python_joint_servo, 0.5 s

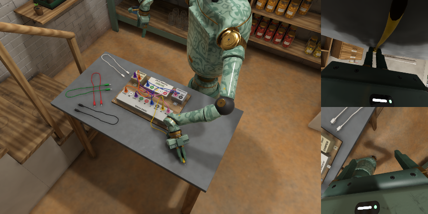R joints 93 76 -92 133 -134 97 -151, 386 -313 198, 21 -1 -98, -1 -100 1, 110. L joints 53 56 -84 81 61 -114 -10, 424 565 15, -1 83 -56, -100 -1 0, 11. Torso joints 363. Base. Camera 706 1003 1195, -19 -55 -81, -94 33 0
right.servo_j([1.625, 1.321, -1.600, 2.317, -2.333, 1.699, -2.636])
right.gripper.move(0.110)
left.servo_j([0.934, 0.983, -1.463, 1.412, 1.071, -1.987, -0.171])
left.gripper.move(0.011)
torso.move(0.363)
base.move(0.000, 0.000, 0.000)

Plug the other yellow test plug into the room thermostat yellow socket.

right.servo_j([1.622, 1.318, -1.602, 2.315, -2.335, 1.695, -2.634])
left.servo_j([1.073, 1.106, -1.368, 1.641, 1.451, -2.292, -0.036])
left.gripper.move(0.000)
torso.move(0.364)
